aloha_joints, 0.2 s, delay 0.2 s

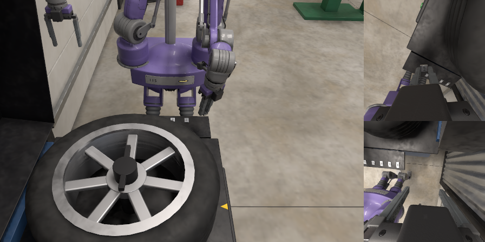R joints 44 -22 90 5 84 -45, 198 -380 1051, 0 0 -100, 0 -100 0, 80. L joints -2 14 118 8 93 37, 389 130 889, -19 -13 -97, 58 -81 0, 19. Torso joints 289. Camera 1216 15 1575, -75 3 -67, 2 100 3
[-0.033, 0.249, 2.064, 0.132, 1.621, 0.649, 0.23, 0.776, -0.377, 1.577, 0.094, 1.474, -0.780, 1.00, 0.289]

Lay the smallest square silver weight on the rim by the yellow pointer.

[-0.044, 0.344, 1.817, 0.182, 1.567, 0.964, 0.00, 0.776, -0.377, 1.578, 0.094, 1.475, -0.780, 1.00, 0.289]
